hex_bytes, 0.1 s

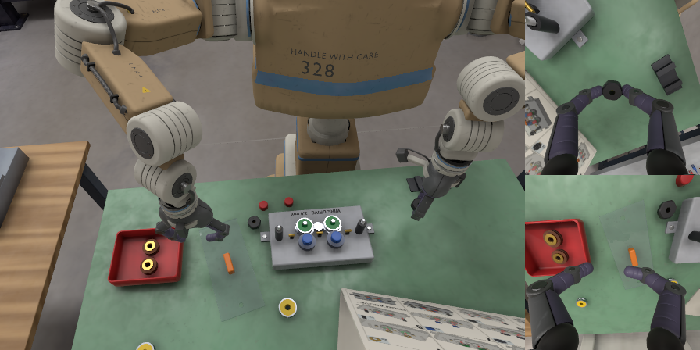R -157 631 277, 1 100 0, 100 -1 -4, 42, tips 0 -35 135, 0 24 131. L 308 643 354, 0 100 0, 50 0 86, 25, tips 0 21 146, 0 -21 147. Base. Camera 731, -4 82 56, 100 5 0

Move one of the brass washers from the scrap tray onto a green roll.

7B66EB837800805841BE980081F80B8008008008047FE7FF800800800EB3800800800800800800800800800
